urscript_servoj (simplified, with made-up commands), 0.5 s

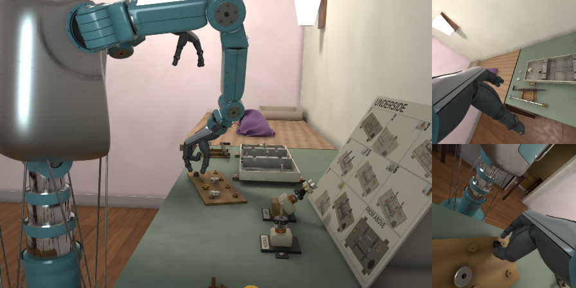R joints -63 135 13 104 -7 32 48, 338 -280 31, 0 0 -100, -29 96 0, 15, tips 15 26 124, 15 68 125, 6 43 74. L joints 92 -8 -63 90 44 -115 77, 464 -91 347, 0 0 -100, -100 0 0, 96, tips 15 12 123, 21 -106 124, 4 -106 125. Torso joints 324. Base. Camera -416 -1132 332, 69 70 -19, 72 -70 2
right: servoj([-1.1010, 2.3535, 0.2299, 1.8233, -0.1232, 0.5563, 0.8341])
right: rq_move(215)
right: set_thumb([0.015, 0.026, 0.124])
right: set_index([0.015, 0.068, 0.125])
right: set_middle([0.006, 0.043, 0.074])
left: servoj([1.6097, -0.1406, -1.0953, 1.5672, 0.7646, -2.0099, 1.3377])
left: rq_move(0)
left: set_thumb([0.015, 0.012, 0.123])
left: set_index([0.021, -0.106, 0.124])
left: set_middle([0.004, -0.106, 0.125])
set_torso([0.324])
set_base([0.000, 0.000, 0.0000])

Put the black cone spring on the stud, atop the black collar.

right: servoj([-1.1327, 2.3533, 0.2452, 1.8076, -0.1209, 0.5492, 0.8236])
right: rq_move(214)
right: set_thumb([0.015, 0.025, 0.124])
right: set_middle([0.006, 0.043, 0.075])
set_base([0.000, 0.000, -0.0002])
